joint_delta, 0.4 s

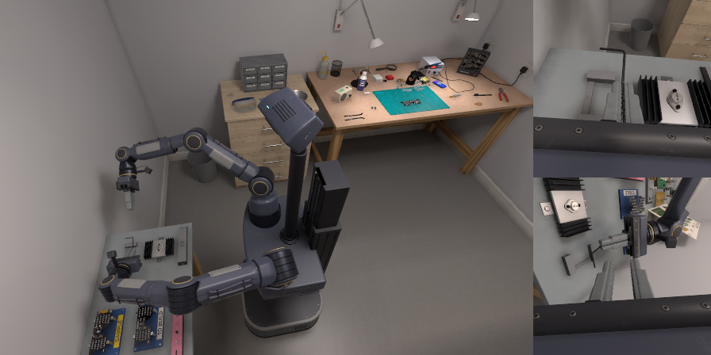R joints 14 51 10 48 31 88 -11, 625 -159 202, -1 87 -50, -1 50 87, 20. L joints 7 69 23 52 22 61 81, 647 -24 72, 0 -87 -50, -100 0 0, 2. Torso joints 445. Base. Camera 179 595 1150, -11 -65 -75, -98 18 0

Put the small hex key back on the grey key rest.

R501499501499500503501500 L412541405402423515587498 B500500500
